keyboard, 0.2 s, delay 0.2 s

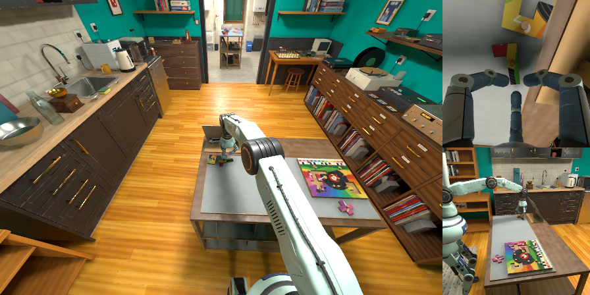R 34 688 607, 0 100 -1, 39 1 92, 25, tips 0 -21 132, 18 10 133, -18 10 132. Base. Camera 1563, 0 72 70, 100 0 0

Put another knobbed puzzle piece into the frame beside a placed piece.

B 0 24 -0.1
